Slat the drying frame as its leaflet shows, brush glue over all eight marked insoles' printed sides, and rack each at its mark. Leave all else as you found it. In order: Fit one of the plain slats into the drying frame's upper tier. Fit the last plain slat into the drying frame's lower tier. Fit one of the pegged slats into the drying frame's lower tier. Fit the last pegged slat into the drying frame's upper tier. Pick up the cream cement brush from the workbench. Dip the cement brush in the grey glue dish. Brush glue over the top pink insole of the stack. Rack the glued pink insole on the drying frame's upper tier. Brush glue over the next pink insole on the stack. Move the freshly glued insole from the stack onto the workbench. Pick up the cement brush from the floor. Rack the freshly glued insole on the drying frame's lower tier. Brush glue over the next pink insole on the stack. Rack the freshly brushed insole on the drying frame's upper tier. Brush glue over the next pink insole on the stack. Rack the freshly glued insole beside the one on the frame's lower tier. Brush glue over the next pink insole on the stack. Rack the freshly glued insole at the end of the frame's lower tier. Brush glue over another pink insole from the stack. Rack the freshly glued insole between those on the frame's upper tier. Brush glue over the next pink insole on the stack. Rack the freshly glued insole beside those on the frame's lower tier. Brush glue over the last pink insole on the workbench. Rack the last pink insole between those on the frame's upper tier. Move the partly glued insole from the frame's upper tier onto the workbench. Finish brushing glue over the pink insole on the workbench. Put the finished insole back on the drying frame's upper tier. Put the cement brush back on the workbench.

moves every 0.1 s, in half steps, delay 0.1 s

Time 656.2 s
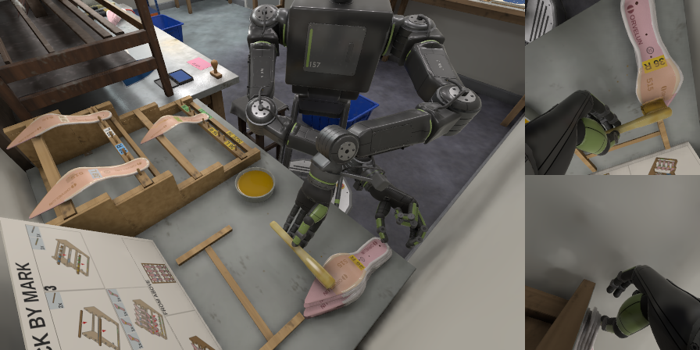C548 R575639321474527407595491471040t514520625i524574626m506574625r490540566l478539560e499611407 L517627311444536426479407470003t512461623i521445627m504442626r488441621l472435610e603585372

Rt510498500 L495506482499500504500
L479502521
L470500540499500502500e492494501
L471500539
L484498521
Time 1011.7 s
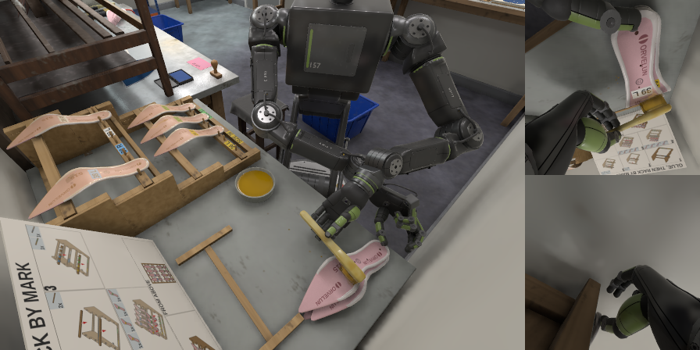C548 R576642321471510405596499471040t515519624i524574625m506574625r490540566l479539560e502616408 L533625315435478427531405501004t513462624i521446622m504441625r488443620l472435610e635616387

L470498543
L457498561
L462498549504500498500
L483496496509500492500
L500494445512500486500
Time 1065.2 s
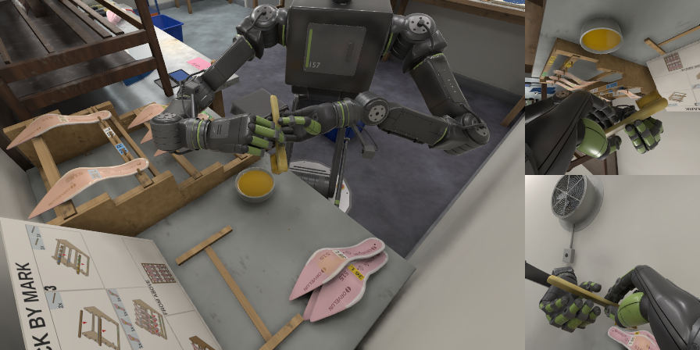C548 R505591355583553519554431452003t513539624i521555625m504558627r490540566l478539560e449604426 L507587362418457461555423469019t510471624i521435626m504439625r488435622l472435610e630610381

hold
hold
hold
Lt501492500i500506500r500507500
Lt502486499i500507499
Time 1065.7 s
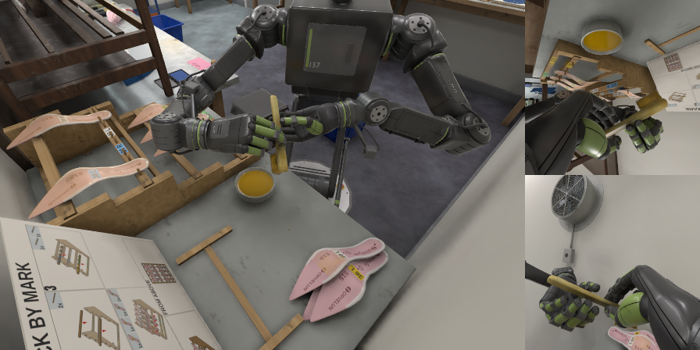C548 R505591355583553519554431452003t513539624i521555625m504558627r490540566l478539560e449604426 L507587363418457461555423469017t511469624i521436626m504439625r488436622l472435610e631610381

Lt502487499i500508499r500508500
Li500509498
Lt502491498i500508498r500505499
Lt503487496i500509497r500507498
Lt505482495i499510497r500508497
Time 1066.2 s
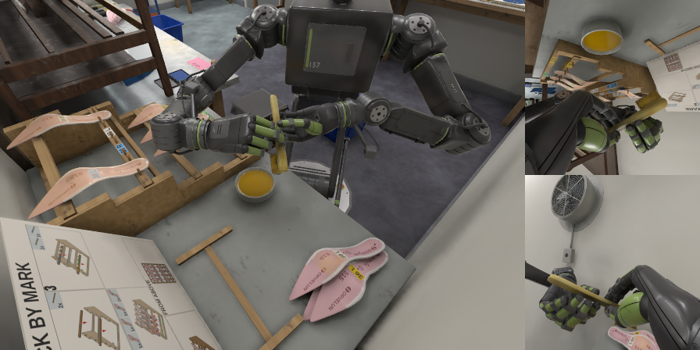C548 R505591355583553519554431452003t513539624i521555625m504558627r490540566l478539560e449604426 L507587363418457461555423469005t512461624i522443625m504439625r487443622l472435610e631610381

Lt506478492i499511496r501509496
Lt507475490
Lt507475490i499513495
hold
hold
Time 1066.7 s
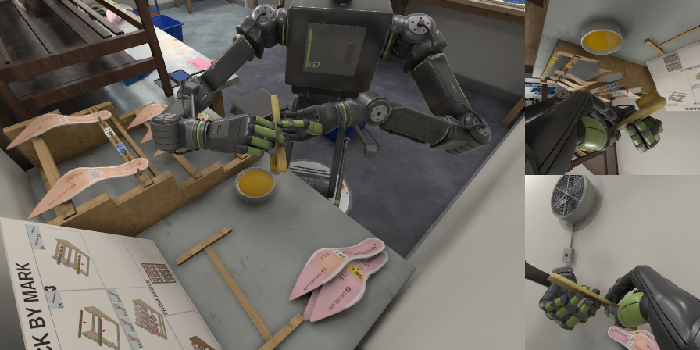C548 R505591355583553519554431452003t513539624i521555625m504558627r490540566l478539560e449604426 L507587363419457461555423469004t513460625i522443625m504439625r487443622l472435610e631610381

hold
hold
hold
Rt499497499i500506500m500508500
Rt498488499i499506500m500507499
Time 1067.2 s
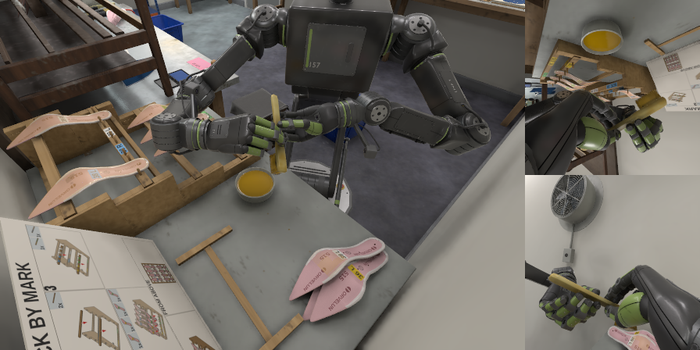C548 R505591355583553519554431452004t512538624i521556625m504559627r490540566l478539560e449604426 L507587363419457461555423469004t513460625i522443625m504439625r487443622l472435610e631610381

Rt499489499i498506500m501507499
Rt500486499i499506499m500508500
Rt499485499i500506499m500505501 Lt501495497r500498501
Rt499493501i501507500 Lt501493495r501495501
Rt499500501i501508501m500501499 Lr501494502
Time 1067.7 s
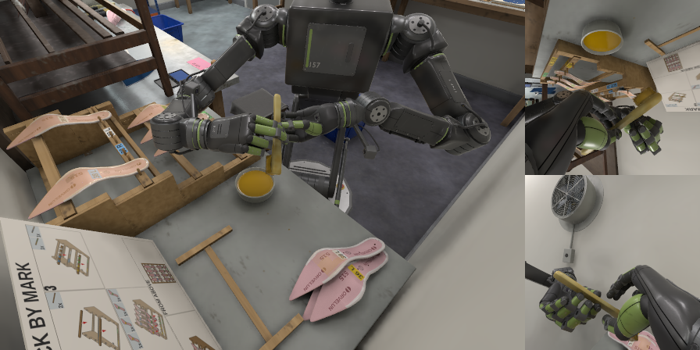C548 R505590355583553519554431452034t510518623i520566624m505570627r490540566l478539560e449604426 L507587363418457461555423469006t514462624i522444625m504439625r487443622l472435610e631610381

Rm500501499 Lt503485492
Rt500504501 Lt505479491r500500499
Rt500502500m499501499 Lt506478491r499505498
hold
hold
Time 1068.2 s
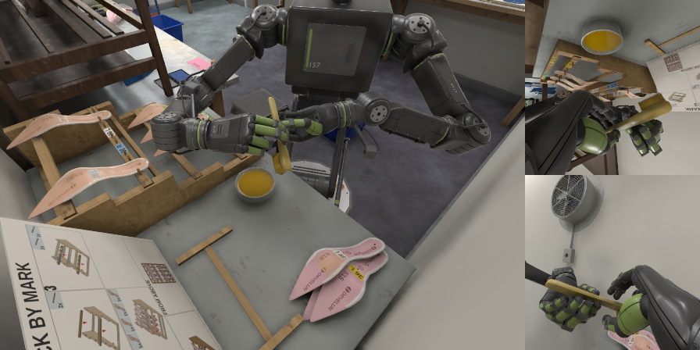C548 R505591355583553519554431452033t510523624i521571625m504571625r490540566l478539560e449604426 L507587363418457461555423469004t514460622i522443626m504439625r487440622l472435610e631610381

hold
R490490499 Lr500503499
R479482497
R471478496
R469476496
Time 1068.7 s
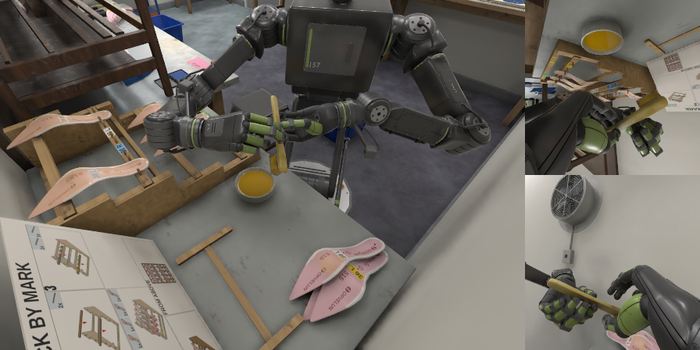C548 R501588354583553518554431452033t510523624i521571625m504571625r490540566l478539560e449602425 L507587363418457461555423469004t514460622i522442626m504439625r487441622l472435610e631610381

R473478498e494474492 Lt504481492
R479482497
R487490499
hold
hold
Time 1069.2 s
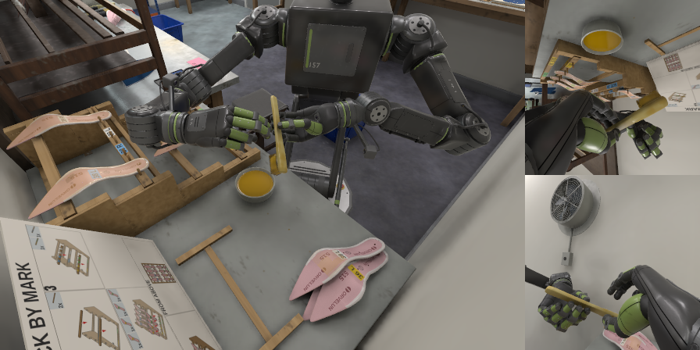C548 R496585353583553519554431452033t510523624i521571625m504571625r490540566l478539560e448598424 L507587363418457461555423469004t514459623i522442626m504439625r487441622l472435610e631610381

hold
hold
hold
R504498501
hold
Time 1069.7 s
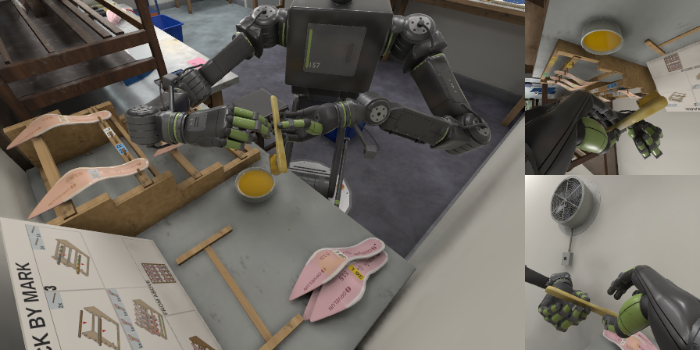C548 R496585353583553519554431452033t510523624i521571625m504571625r490540566l478539560e448598424 L507587363418457461555423469004t514459623i522442626m504439625r487441622l472435610e631610381

hold
hold
hold
hold
hold
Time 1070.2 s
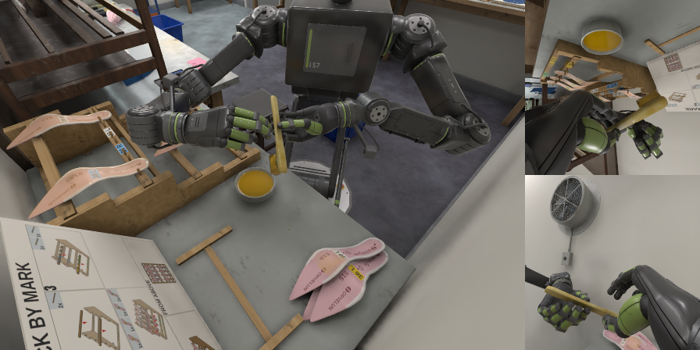C548 R496585353583553519554431452033t510523624i521571625m504571625r490540566l478539560e448598424 L507587363418457461555423469004t514459623i522442626m504439625r487441622l472435610e631610381

hold
hold
hold
hold
hold
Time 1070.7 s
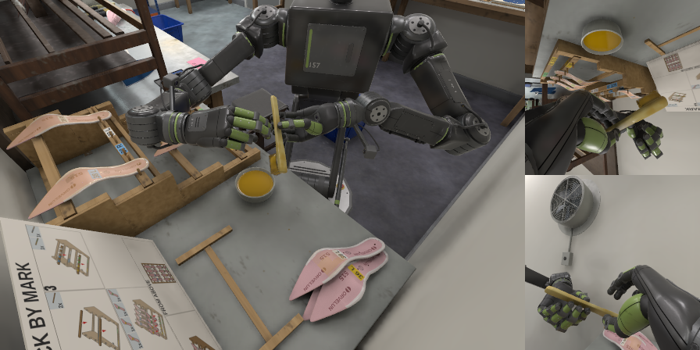C548 R496585353583553519554431452033t510523624i521571625m504571625r490540566l478539560e448598424 L507587363418457461555423469004t514459623i522442626m504439625r487441622l472435610e631610381

hold
hold
hold
hold
hold
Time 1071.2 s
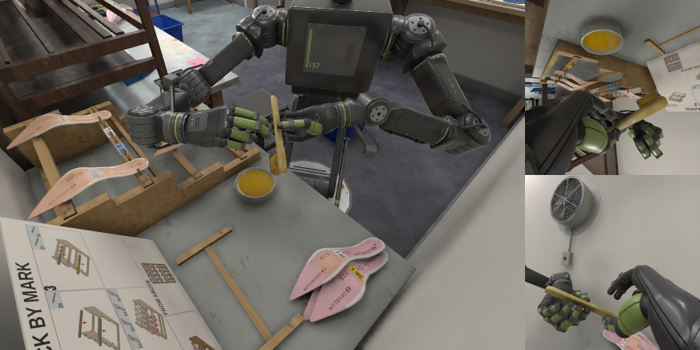C548 R496585353583553519554431452033t510523624i521571625m504571625r490540566l478539560e448598424 L507587363418457461555423469004t514459623i522442626m504439625r487441622l472435610e631610381

hold
hold
hold
hold
hold
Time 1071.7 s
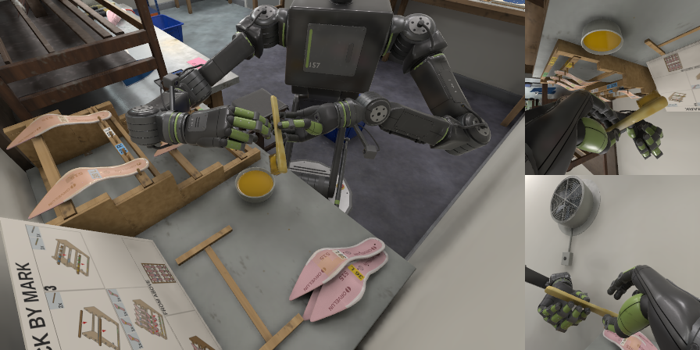C548 R496585353583553519554431452033t510523624i521571625m504571625r490540566l478539560e448598424 L507587363418457461555423469004t514459623i522442626m504439625r487441622l472435610e631610381

hold
hold
hold
hold
hold
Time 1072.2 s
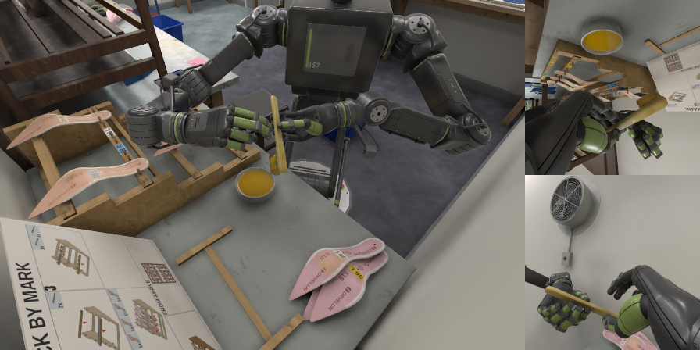C548 R496585353583553519554431452033t510523624i521571625m504571625r490540566l478539560e448598424 L507587363418457461555423469004t514459623i522442626m504439625r487441622l472435610e631610381

hold
hold
hold
hold
R497496503t503498500i501501500m501501500
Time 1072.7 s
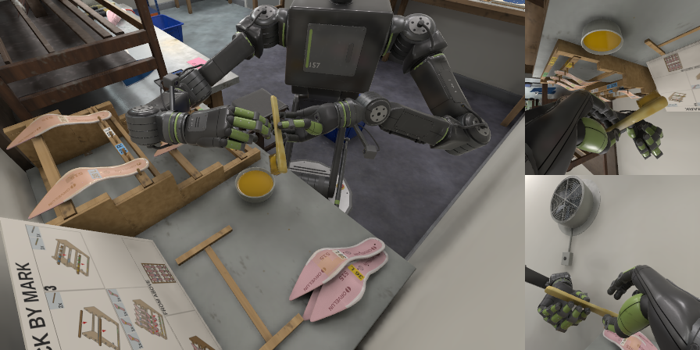C548 R496585353583553519554431452033t510523624i521571625m504571625r490540566l478539560e448598424 L507587363418457461555423469004t514459623i522442626m504439625r487441622l472435610e631610381

R478490504t505485500i503514500m503514500
R456486504500502503500t504485500
R441492501505508512500t502488500i502511500
R437502496508516521500m500504500
R448512492510520525500 L500500503498502499500
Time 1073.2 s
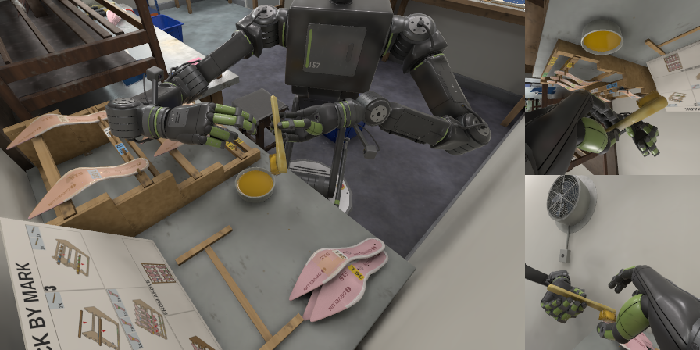C548 R484584353579559515557437447061t514508624i524585625m506585625r490540566l478539560e445593425 L507587363418457461555423469004t514459623i522442626m504439625r487441622l472435610e631610381

R461520490509520526500 L500504506497504495500
R468522488510520528500 L501508511498510487500
R472522486510520528500 L500514516496514480500
R474522488510520528500 L500518518494518476500e506440478
R474524488510520525500 L499520520494520473500e500438479
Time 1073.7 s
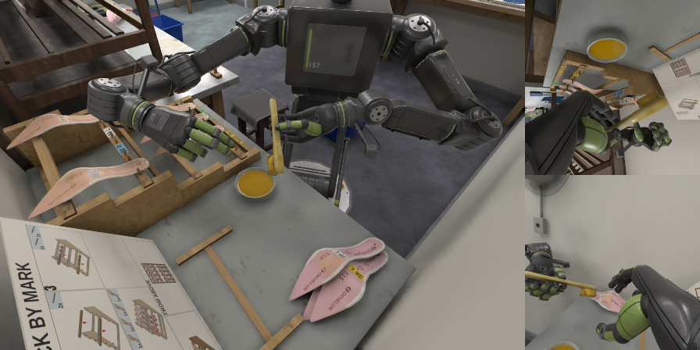C548 R473592349564576509559459430062t515508624i524585625m506585625r490540566l478539560e441587429 L506591366410468471541415467004t514459623i522442626m504439625r487441622l472435610e632600377

R471524488510522525500 L499520520494522473500e493452483
R471524488510522528500 L496522523494522473500e486462485
R474524488510520528500 L494522522494522473500
R474522488509520526500 L496522520492522472500
R478520489507516522500 L497522521492522472500
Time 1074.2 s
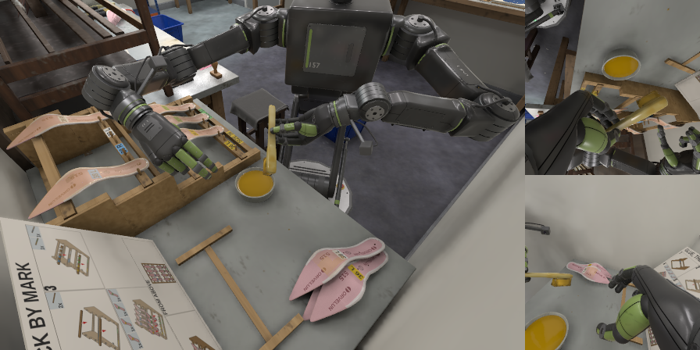C548 R464599345545589506551480416062t515508624i524585625m506585625r490540566l478539560e439583431 L504599372401492492510406467004t514459622i522442626m504439625r487441622l472435610e629590373

R484514491505514518500 L496522523494522473500
R491510495505510512500 L494520522494522473500
R496504499 L494520522494522471500
R500500500500502503500 L494520522494520471500
L494522522494520473500
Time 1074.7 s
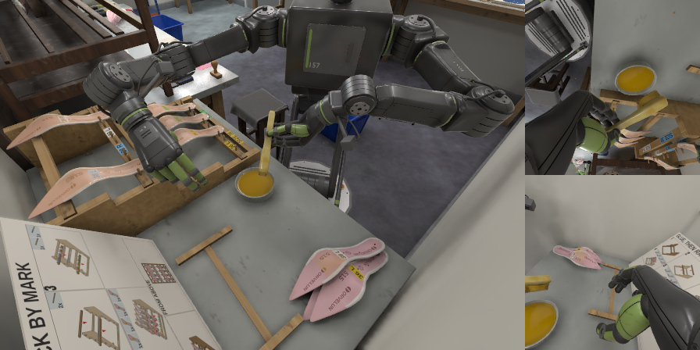C548 R461603343537593506546488412062t515508624i524585625m506585625r490540566l478539560e438582431 L503607378403519512478406474004t514459622i522442626m504439625r487441622l472435610e618584371

L494524522494522473500
L493524520494522473500
L493530520492522472500
L493538520493520475500
L496550517496514480500
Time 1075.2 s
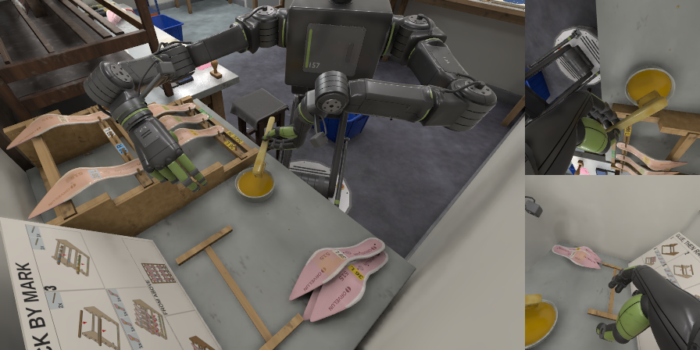C548 R461603343536593506546488412062t515508624i524585625m506585625r490540566l478539560e438582431 L501616384415544529451414486004t514459622i522442626m504439625r487441622l472435610e604579370

L499558510498508487500
L502554504
L503544503
L502524501
L502502501
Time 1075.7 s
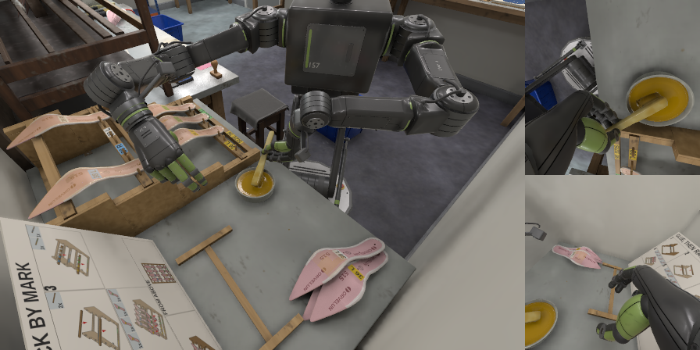C548 R461603343536593506546488412062t515508624i524585625m506585625r490540566l478539560e438582431 L500629385419549532446417489004t514459622i522442626m504439625r487441622l472435610e601585371

L502474501
L503454503
L504448501
L503452500
L502472501
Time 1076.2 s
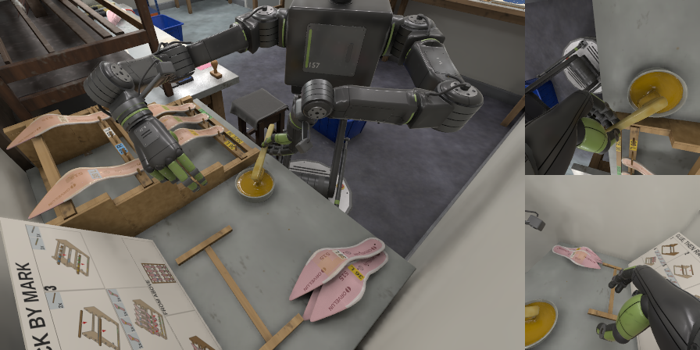C548 R461603343537593506546488412062t515508624i524585625m506585625r490540566l478539560e438582431 L501620385419549531446417489004t514459622i522442626m504439625r487441622l472435610e601579370

hold
hold
hold
hold
hold
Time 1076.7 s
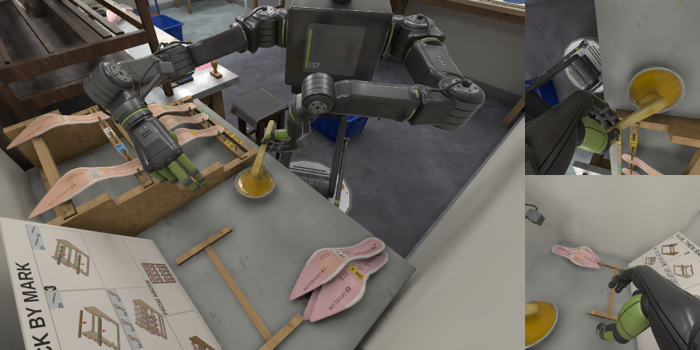C548 R461603343537593506546488412062t515508624i524585625m506585625r490540566l478539560e438582431 L500619385419549531446417489004t514459622i522442626m504439625r487441622l472435610e601579370

R503496503
hold
R503496503
hold
hold
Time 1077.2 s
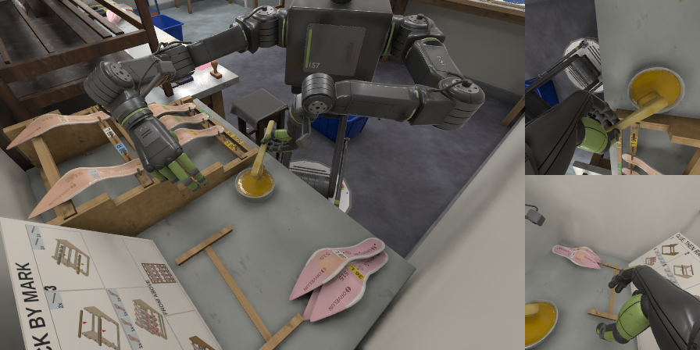C548 R461602343537593506546488412062t515508624i524585625m506585625r490540566l478539560e438582431 L500619385419549531446417489004t514459622i522442626m504439625r487441622l472435610e601579370

hold
L504468498
L505440494497496500500
L511430478493482499500
L515432465490472496500
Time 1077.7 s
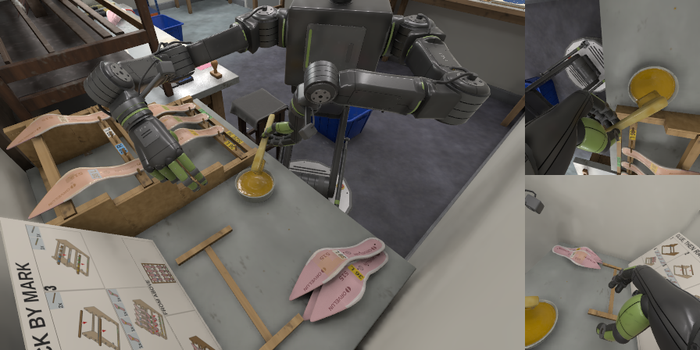C548 R461602343537593506546488412062t515508624i524585625m506585625r490540566l478539560e438582431 L501609383417550525446417487004t514459622i522442626m504439625r487441622l472435610e602573370

L515440455490466496500
L517454454489464498500
L518460452489464498500
L517460454487464497500
L515458452487464497500
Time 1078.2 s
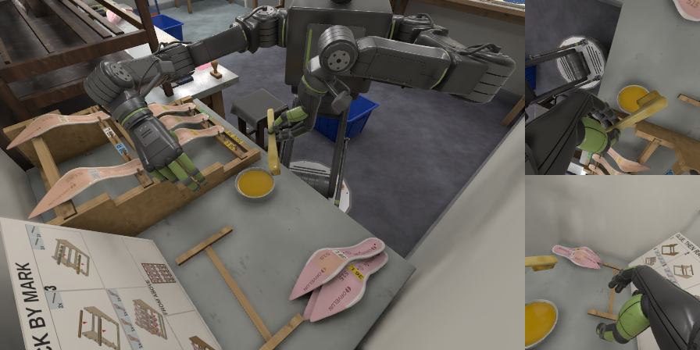C548 R461602343536593506546488412062t515508624i524585625m506585625r490540566l478539560e438582431 L505596368416553491449416479004t514459622i522442626m504439625r487441622l472435610e606561371

L514458454489464498500
L514460454489464498500e496458510
L514460454489466498500
L515458452487464497500
R504496501e500492497 L514460454488464495500
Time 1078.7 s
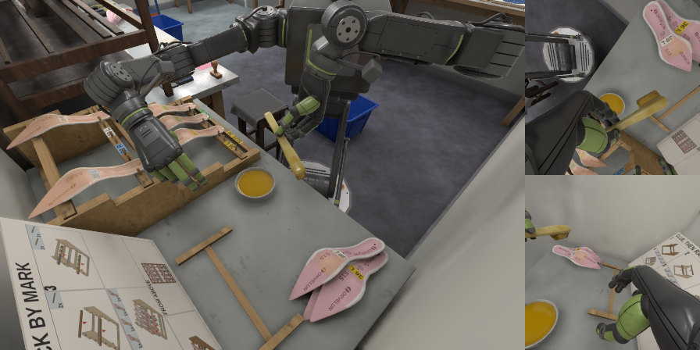C548 R461602343536593506546488412062t515508624i524585625m506585625r490540566l478539560e438582431 L509585353426552458456415472004t514459622i522442626m504439625r487441622l472435610e605550374

R514498499499500502500 L512460452490464496500
R528502498496502505500 L512460452489464498500
R555510495491504508500 L512460452487464497500
R579514492485506511500 L514460454487464497500
R596518488481506515500 L512460452489466498500
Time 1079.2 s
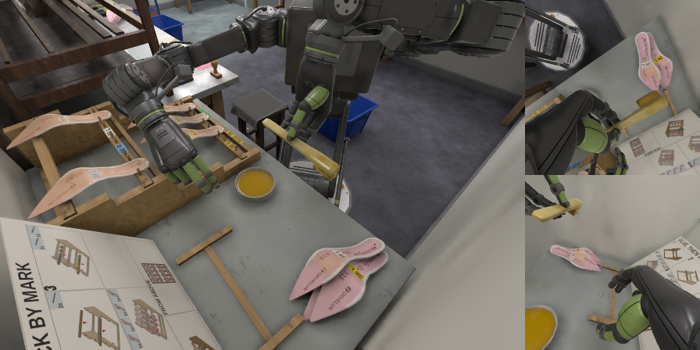C548 R471605341531595499545484412062t515508624i524585625m506585625r490540566l478539560e437584433 L513574339447548430464413468004t514459622i522442626m504439625r487441622l472435610e599542377

R604520487480506517500 L512460452489466498500
R610522487478506516500e509504487 L512460450489464498500
R608522488478506516500e514506481 L511462451487464497500
R608520488478506516500e523512470 L509460450487464497500
R608522488481508515500e534514458 L509462450489464498500
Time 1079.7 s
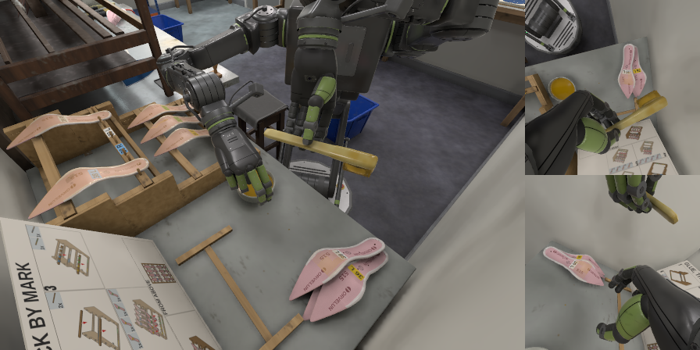C548 R499611337515596479543474414062t515508624i524585625m506585625r490540566l478539560e440586429 L517563324475540412472410467004t514459622i522442626m504439625r487441622l472435610e587537383

R607522487481508515500e541514453 L510468458489470498500
R608522486478506516500e553526448 L509474468491478498500
R607524487477506517500e563532446 L507482480494486498500
R605524486480508517500 L505490491497492500500
R607522487480508517500 L505492494497494500500
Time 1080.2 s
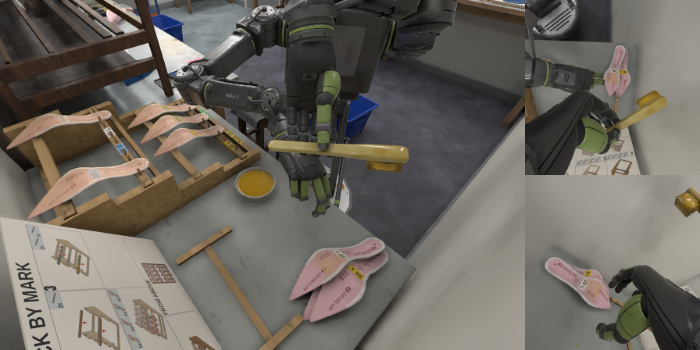C548 R528618332499592460542464417062t515508624i524585625m506585625r490540566l478539560e456593415 L519557315493535407477408467004t514459622i522442626m504439625r487441622l472435610e575538388

R601522485480508517500 L505492494497494500500
R588532478484506512500 L503494497497496500500
R565538472489502506500
R542538473495500503500e549516484
R525530477
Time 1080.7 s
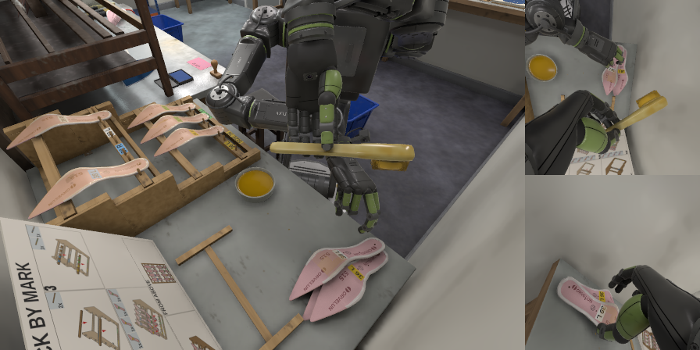C548 R548627325489586450542458420062t515508624i524585625m506585625r490540566l478539560e476600406 L519556314496533406478408468004t514459622i522442626m504439625r487441622l472435610e573538389

R512516486
hold
L502498504
hold
hold
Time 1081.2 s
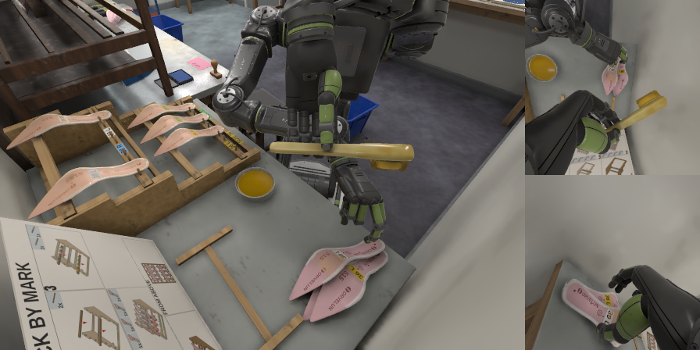C548 R549629323489585449543458420062t515508624i524585625m506585625r490540566l478539560e478601406 L519556314495533406478408468004t514459622i522442626m504439625r487441622l472435610e573538389

hold
hold
R499498502
hold
hold
